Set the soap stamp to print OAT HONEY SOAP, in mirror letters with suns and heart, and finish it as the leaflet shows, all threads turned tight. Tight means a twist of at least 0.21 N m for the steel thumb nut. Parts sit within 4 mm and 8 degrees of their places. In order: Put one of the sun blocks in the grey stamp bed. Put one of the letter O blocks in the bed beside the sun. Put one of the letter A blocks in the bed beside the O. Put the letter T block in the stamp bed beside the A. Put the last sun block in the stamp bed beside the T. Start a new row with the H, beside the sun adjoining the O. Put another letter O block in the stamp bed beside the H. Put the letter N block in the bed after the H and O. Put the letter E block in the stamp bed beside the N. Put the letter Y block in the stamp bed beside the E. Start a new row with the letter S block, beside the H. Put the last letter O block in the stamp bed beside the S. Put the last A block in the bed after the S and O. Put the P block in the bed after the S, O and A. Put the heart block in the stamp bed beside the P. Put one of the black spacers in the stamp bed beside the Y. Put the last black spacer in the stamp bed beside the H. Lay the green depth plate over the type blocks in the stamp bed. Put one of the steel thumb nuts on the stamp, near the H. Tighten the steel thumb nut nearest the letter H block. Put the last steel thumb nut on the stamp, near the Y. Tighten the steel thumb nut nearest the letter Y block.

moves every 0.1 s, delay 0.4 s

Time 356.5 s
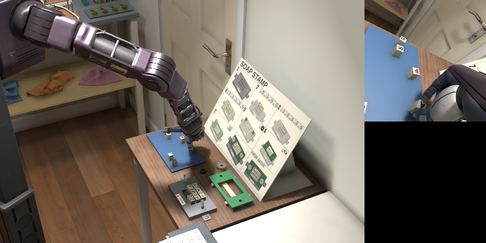C535 R504778612501600502513498599002t512528605i513550605m505537560r491534553l482533548e482678562

R496491460496462496500t502512496m500500498r500500498l500500498e500491487
R496497460495459496500e498499490
R496499462494458496500e498504493
R496500463493456496500m500500498r500501498l500501498e498505495
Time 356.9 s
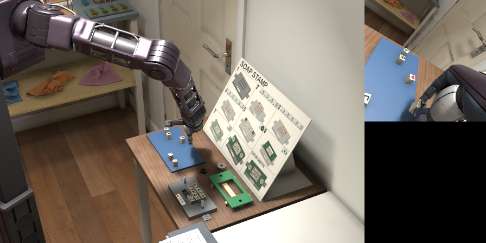C535 R504767606504600501491499600002t512529605i513551605m505537557r492534551l482533546e485667559

R496500464492457496500e498506494
R496500464492457497500e497505494
R496499464491457497500m500501498r500501499l500501499e498503495
R496500463490457497500
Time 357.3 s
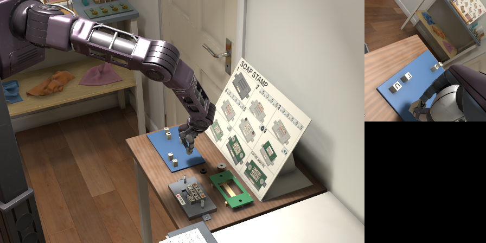C535 R503766591510600499441507580002t513529605i513551605m505537555r492534549l482533545e485665554

R496500463490458497500
R496500460489458498500e499498494
R496504460489461498500e497503491
R496512462490466498500
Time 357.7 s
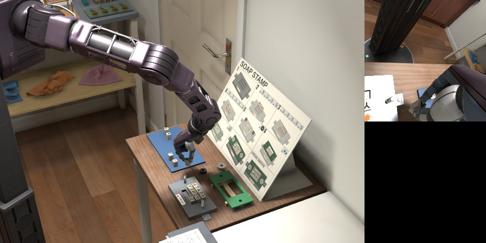C535 R501766577516599496407517533002t513529605i513551605m505538553r492535547l482534543e484666551

R497519472492475498500
R498524485495485499500
R499520495497493500500
hold
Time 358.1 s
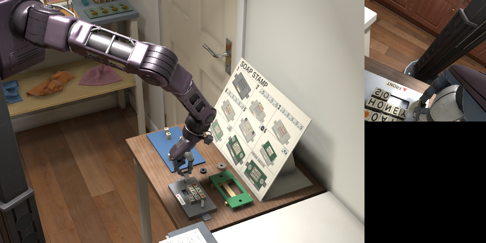C535 R500767561522597493405520478002t513529605i513551605m505538552r492535547l482535543e484665549

R499502500
hold
hold
R501501499501501499500
